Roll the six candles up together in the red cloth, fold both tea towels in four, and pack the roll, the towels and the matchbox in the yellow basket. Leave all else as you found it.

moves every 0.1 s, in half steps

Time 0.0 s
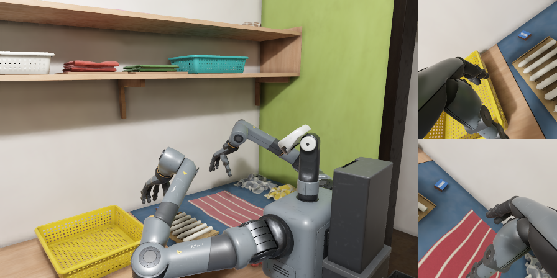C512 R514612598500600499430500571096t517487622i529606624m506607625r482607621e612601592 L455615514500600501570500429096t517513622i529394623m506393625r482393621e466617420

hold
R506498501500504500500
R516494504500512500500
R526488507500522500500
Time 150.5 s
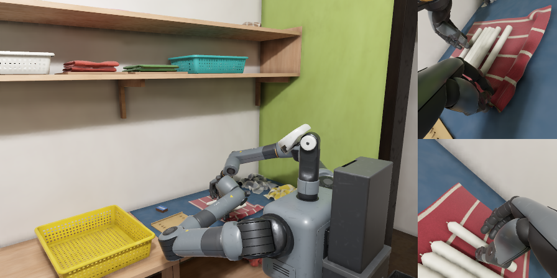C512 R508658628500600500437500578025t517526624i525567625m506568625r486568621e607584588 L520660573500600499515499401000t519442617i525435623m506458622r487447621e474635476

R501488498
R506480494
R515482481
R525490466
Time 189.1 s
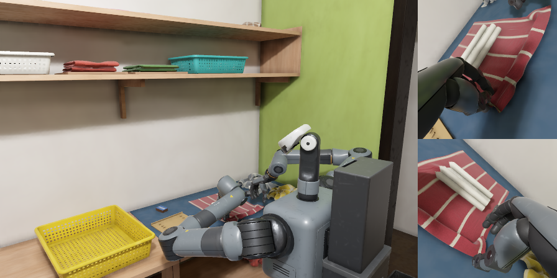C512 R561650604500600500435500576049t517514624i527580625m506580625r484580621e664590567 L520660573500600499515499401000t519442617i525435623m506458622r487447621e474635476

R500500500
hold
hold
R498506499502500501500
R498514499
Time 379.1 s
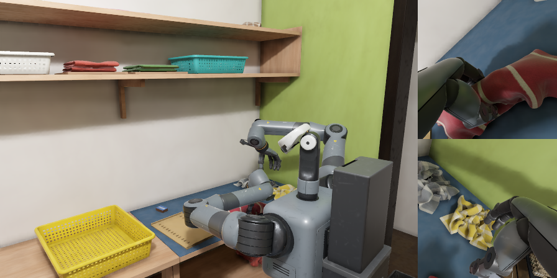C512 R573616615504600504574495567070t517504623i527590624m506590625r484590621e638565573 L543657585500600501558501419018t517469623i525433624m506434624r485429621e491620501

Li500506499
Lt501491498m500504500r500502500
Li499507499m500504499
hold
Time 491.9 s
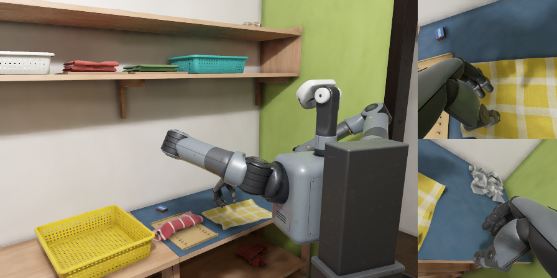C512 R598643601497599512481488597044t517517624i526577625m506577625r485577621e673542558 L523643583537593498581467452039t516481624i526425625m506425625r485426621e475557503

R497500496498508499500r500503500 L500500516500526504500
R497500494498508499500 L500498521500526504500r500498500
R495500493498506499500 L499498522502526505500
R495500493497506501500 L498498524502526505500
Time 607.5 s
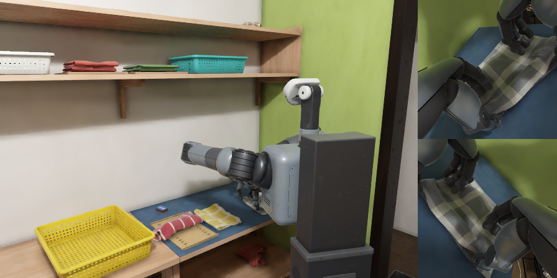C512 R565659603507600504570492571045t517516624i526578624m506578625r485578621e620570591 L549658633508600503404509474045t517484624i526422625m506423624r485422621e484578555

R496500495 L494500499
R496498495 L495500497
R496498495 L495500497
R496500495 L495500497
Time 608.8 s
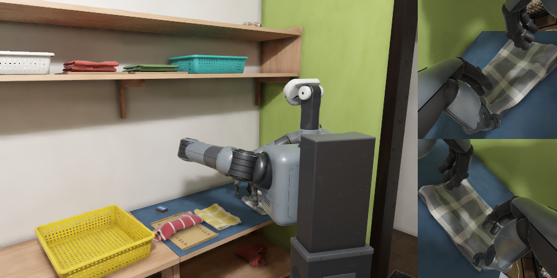C512 R563650600507600504570492571045t517516624i526578624m506578625r485578621e620566591 L546649632508600503404509474045t517484624i526422625m506423624r485422621e481573552

R499468490e497464494 L492468498
R498478495e498470495 L495478497
R499488497 L498488499
hold
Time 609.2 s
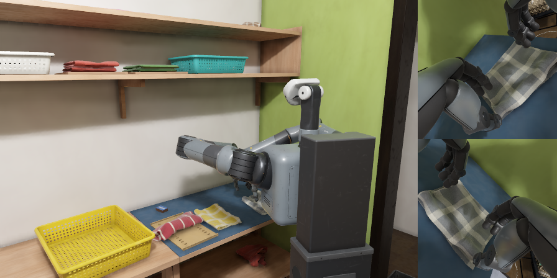C512 R563645598507600504570492571045t517516624i526578624m506578625r485578621e619560590 L545644631508600503404509474045t517484624i526422625m506423624r485422621e480571551

hold
hold
hold
L499500497500498500500 B500500501
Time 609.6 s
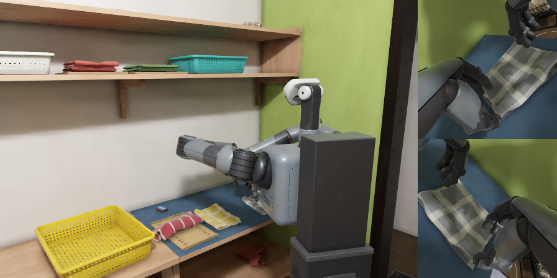C512 R563645598507600504570492571045t517516624i526578624m506578625r485578621e619560590 L545644631508600503404509474045t517484624i526422625m506423624r485422621e480571551

R503500499 L496500498 B500500503
R504500500 L494500499 B500500506
R505500503500502500500 L490500497500498500500 B500500508
R506500501 L489500496 B500500510
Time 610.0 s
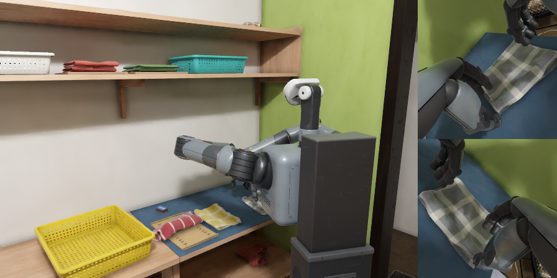C512 R562645598507600504569492572045t517516624i526578624m506578625r485578621e619560590 L540644630508600504405509471045t517484624i526422625m506423624r485422621e478570548

R511500501500502500500 L491500495500498500500 B500500512
R514500503500504500500 L493500496e499488497 B500500514
R516500504500504500500 L493500496500498500500e497492496 B500500515
R520500504500506500500 L493498496 B500500517
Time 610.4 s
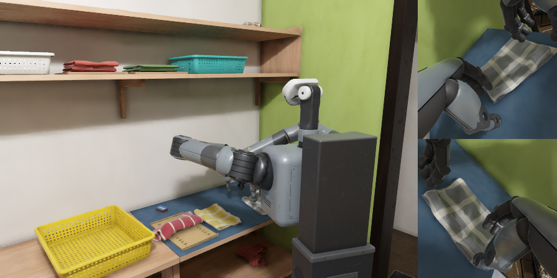C512 R561645597507600504568492573045t517516624i526578624m506578625r485578621e617560592 L533644627508600504407509465045t517484624i526422625m506423624r485422621e475569543

R522500505500506500500 L493500496 B501500518
R524500506500506500500 L494500499 B501500519
R526500507500508500500 L494500499500498500500 B500500521
R528500506500508500500 L495500497 B500500522
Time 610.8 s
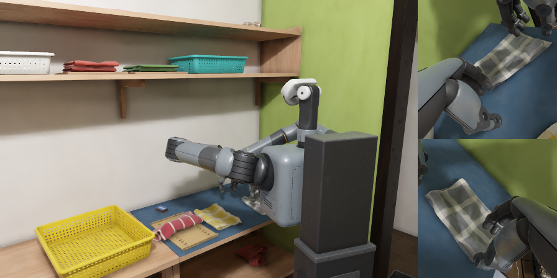C512 R559645597506600504567492573045t517516624i526578624m506578625r485578621e615559595 L524644624508600504409509460045t517484624i526422625m506423624r485422621e472569535

R531498506500508500500 L496498495 B500500522
R533500507500508500500 B500500522
R534500509500508500500 L498500499 B500500523
R534500509500508500500 B500500523
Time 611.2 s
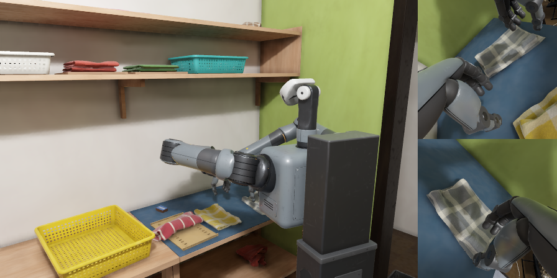C512 R559645597506600505567493574045t517516624i526578624m506578625r485578621e613558598 L513644617507600505412509453045t517484624i526422625m506423624r485422621e468569526

R534500509498510499500 L498500499500498500500 B500500524
R534500509498510499500 L497500496 B501500524
R534500509500508500500 B501500524
R535500510500508500500 L502500501 B500500523
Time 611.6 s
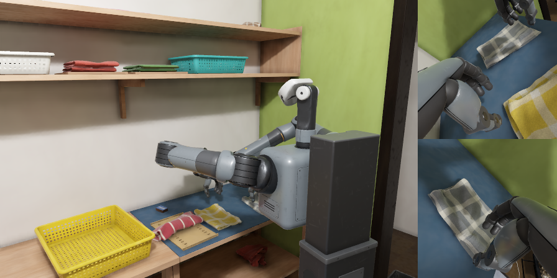C512 R558645597506600504566493574045t517516624i526578624m506578625r485578621e611558601 L504644611507600506417509446045t517484624i526422625m506423624r485422621e466569516

R535500510501510498500 B500500522
R536498509501510498500 L504500502 B500500520
R535500508500508500500 L505500503500502500500 B500500520
R532500508500508500500 L505500503 B500500519
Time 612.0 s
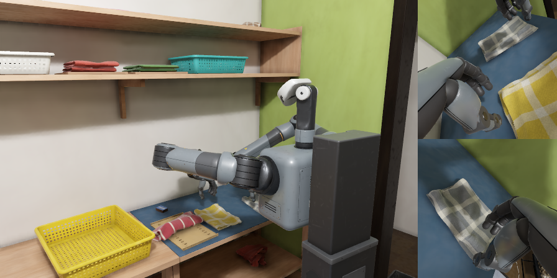C512 R559645597506600504567493574045t517516624i526578624m506578625r485578621e610557604 L497644606506600506420509441045t517484624i526422625m506423624r485422621e464569509

R530500507500508500500 L504500502 B501500518
R527500508500508500500 L503500504 B501500516
R526500507500508500500 L504500505500502500500 B500500515
R524500506500506500500 L506498506 B500500513
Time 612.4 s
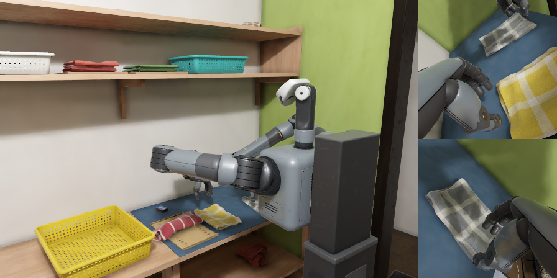C512 R559645597506600504568493573045t517516624i526578624m506578625r485578621e609557606 L492644603506600506422509438045t517484624i526422625m506423624r485422621e464570503

R523500504500506500500 L507498504 B500500510
R520500504500506500500 L508500507500502500500 B500500508
R518500505 L508502507 B500500507
R513500505500504500500 L508500507500502500500 B500500505
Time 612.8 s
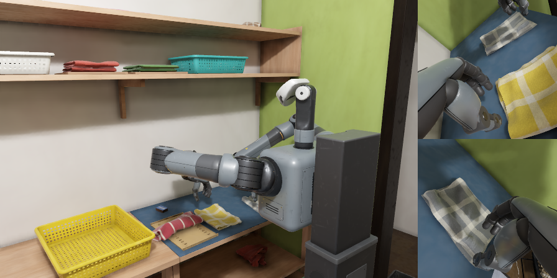C512 R561645598506600504568493573045t517516624i526578624m506578625r485578621e610556607 L491644601506600506423509437045t517484624i526422625m506423624r485422621e464570501

R510500503 L506498506
R508498502501502498500 L508498507500502500500
R508498502 L509500505
R506500501500502500500 L505500503
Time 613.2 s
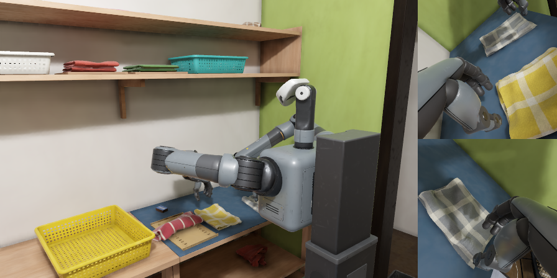C512 R562645598507600505569492572045t517516624i526578624m506578625r485578621e611556607 L492644602506600506422509438045t517484624i526422625m506423624r485422621e464570502

hold
hold
L500500500
hold
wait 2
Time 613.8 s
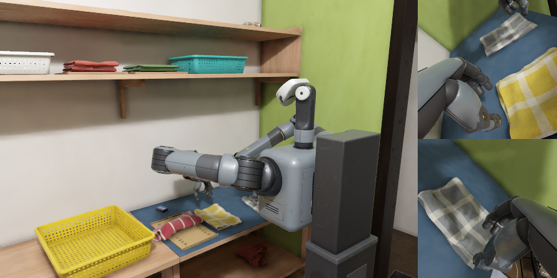C512 R563645598507600504570492571045t517516624i526578624m506578625r485578621e611556607 L492644602506600506422509438045t517484624i526422625m506423624r485422621e464571503

R499498502500496500500 L498498499500492500500t500504500i500496500m500495500r500496500
R500496504499492502500 L497498496499486502500t500510500i501490500m500490500r499490500
R500492509499492502500 L497496494499484502500t500515500i501486500m500485500r499486500
R500488512499492502500 L496492491498482499500t500517500i502484500m500483500r499485500
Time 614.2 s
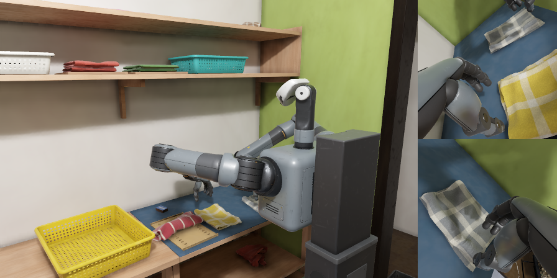C512 R563644600506600504566493575045t517516624i526578624m506578625r485578621e613555607 L492644601505600506429508430069t517496624i527410625m506410625r484410621e464568501

R500486516499492502500 L491492488497482501500t500517499i502484499m500483500r499484500
R498484520499492502500 L489490487499484502500t500514498i501487498m500486500r499486500
R498482524499492502500 L487490486500484500500r499491500
R500478530499492502500 L487488486500484500500i500496499
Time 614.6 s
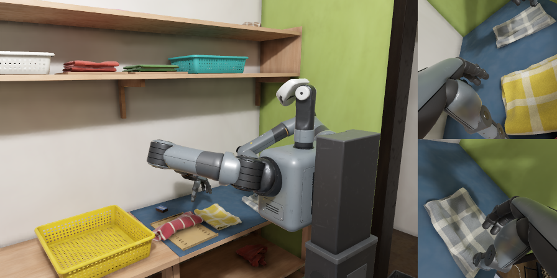C512 R562640604504600503561495579045t517516624i526578624m506578625r485578621e617553607 L489641599504600506439507421096t517512622i529395624m506394625r482394621e463564496

R501476532502492501500 L486488483499484502500
R500476534502492501500 L486488481497482501500e501468478
R500474537499490502500 L484488480498482499500
R500472537499490502500 L484486480500482500500
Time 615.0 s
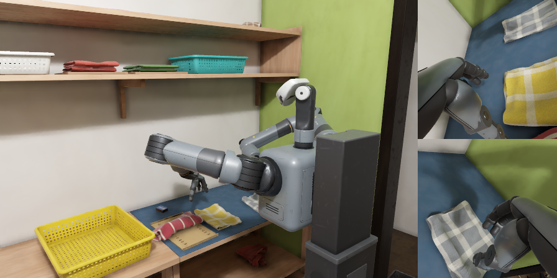C512 R562635612503600503556496583045t517516624i526578624m506578625r485578621e623549606 L485639594503600505450506414096t517513622i529393623m506393625r482393621e463558491

R502472538499490502500 L485488478499480502500
R503472540499488502500 L485488478497478501500
R505472541500488500500 L485490478497478501500
R505474544500488500500 L485490478499478502500
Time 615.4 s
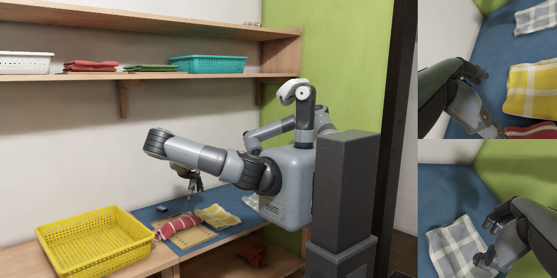C512 R563629621502600503548497588045t517516624i526578624m506578625r485578621e630547604 L482636590501600504465505406096t517513622i529393623m506393625r482393621e463552485

R507474545499486502500 L486490476497476501500e506472476
R508472543497486501500 L487492477498474499500e506478476
R510472544498486499500 L489492478500474500500e502490471
R509474546500486500500 L489494478498474499500e499500470
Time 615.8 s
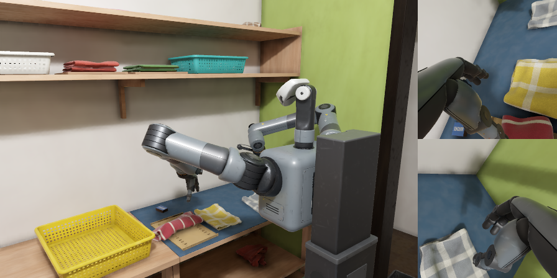C512 R565623631501600502538498592045t517516624i526578624m506578625r485578621e638546603 L479634585500600504484504401096t517513622i529393623m506393625r482393621e464548479

R510474549499484502500 L487496477498474499500e497506469
R511474551499484502500 L486498476500472500500e498510467
R511474551500484500500 L488496475499472502500
R513474551500484500500 L490498476497474501500
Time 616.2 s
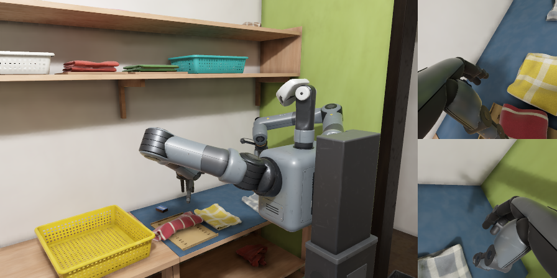C512 R567617642501600501527499596045t517516624i526578624m506578625r485578621e644546601 L476634579499600503504503400096t517513622i529393623m506393625r482393621e464550472

R512474552499484502500 L490500476498474499500
R513476555499486502500 L490502476498472499500
R512476557500486500500 L490502476500474500500
R512476557500486500500 L488502475500476500500
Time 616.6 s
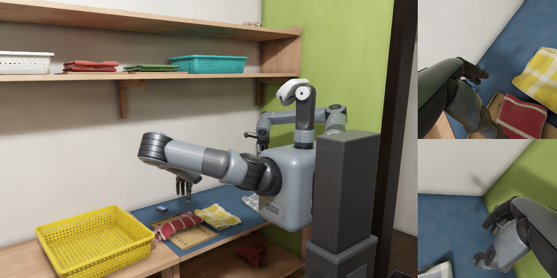C512 R569612655500600500515500599045t517516624i526578624m506578625r485578621e648546599 L473634574500600502524502403096t517513622i529393623m506393625r482393621e464552467

R513476560500486500500 L489504474498476499500
R515474561500486500500 L491506475497476501500
R514476562500488500500 L491508475499478502500
R512476561500490500500 L491508475500478500500
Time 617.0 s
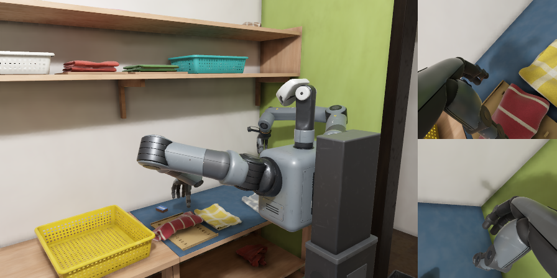C512 R572606668500600499506501600045t517516624i526578624m506578625r485578621e649547599 L471636568499600501541502409096t517513622i529393623m506393625r482393621e464554463

R511478559500490500500 L493508476498480499500
R512478557502488501500 L492508477498480499500
R511480554502488501500 L494508478498480499500
R511482551502490501500e485500506 L493508480500480500500
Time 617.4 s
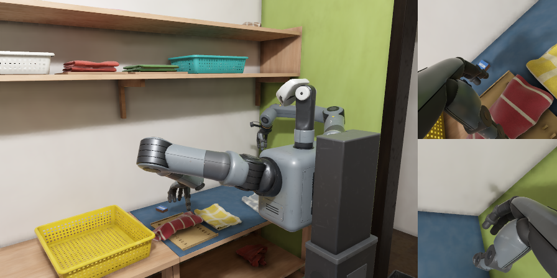C512 R575602681500600499497501600045t517516624i526578624m506578625r485578621e647549601 L469637563500600501555501417096t517513622i529393623m506393625r482393621e464555460

R508484548502490501500 L494508481500480500500
R507484541500490500500 L494508483498480499500
R507488533500490500500 L494506485498480499500
R505490528502490501500 L497504489500482500500
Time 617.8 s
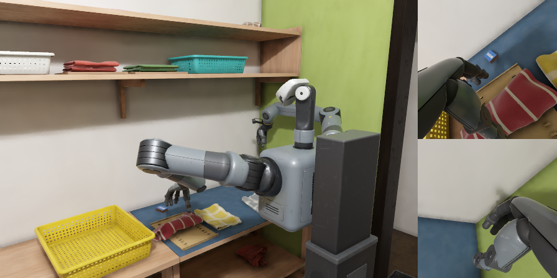C512 R576599689500600500489500599045t517516624i526578624m506578625r485578621e643549602 L468639560500600500567500426096t517513622i529393623m506393625r482393621e464556459

R503494520502490501500 L499502493499482502500
R502496513500492500500 L500502496499482502500
R502498505500494500500 L499502497500488500500
hold
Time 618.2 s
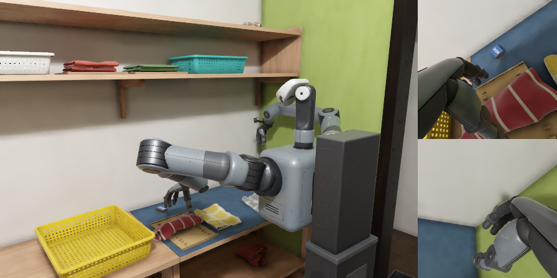C512 R577598692500600500483500599045t517516624i526578624m506578625r485578621e642551603 L468639559500600500575500434096t517513622i529393623m506393625r482393621e464556460

L500500500
hold
hold
L499508502e500494509
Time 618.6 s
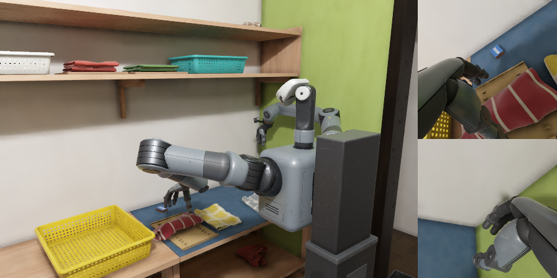C512 R577598692500600500484500599045t517516624i526578624m506578625r485578621e643551603 L468639559500600500575500434096t517513622i529393623m506393625r482393621e464556461

L498516504
L499524506500498500500
L498532504
L498534504500498500500
